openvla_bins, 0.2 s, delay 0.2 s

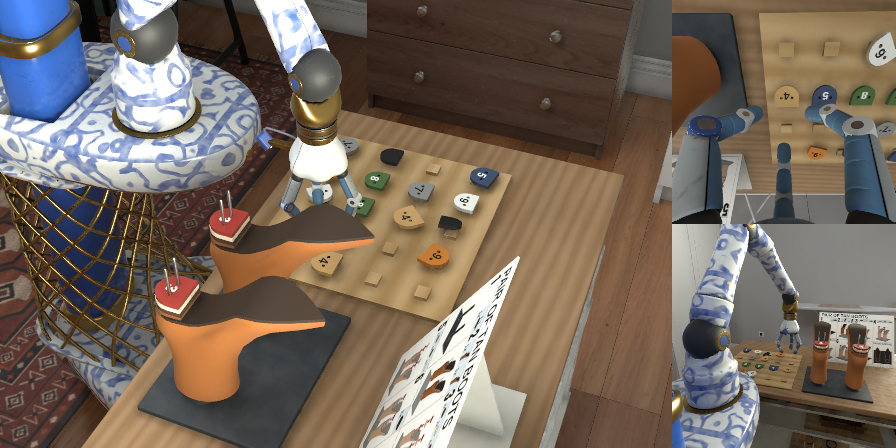R -25 -20 1480, 2 75 66, 80 -40 44, 55, tips 0 -35 146, 31 18 147, -31 18 147. Base. Camera 1100, -2 -75 -66

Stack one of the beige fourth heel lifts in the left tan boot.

129 138 137 128 128 128 98 128 128 128 128 128 128 128 128 128 128 128 128
